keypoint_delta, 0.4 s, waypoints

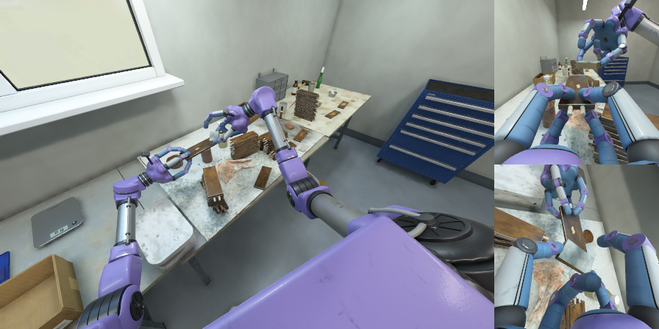R -140 438 665, -76 65 1, 1 -1 100, 74, tips 0 -48 179, 65 0 179, 0 46 182, 26 0 113. L -283 499 591, 69 -7 72, 49 -69 -54, 17, tips 0 18 175, 18 1 174, -1 -18 174, -18 0 174. Head -26 44. Camera 734, 0 69 73, 100 0 0

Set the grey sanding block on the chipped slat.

R430502480500500514500500486t500508498i500500500m500490498r500500500 L500501500492509507507488491t498490494i489487493m511515490r516513490 E501501
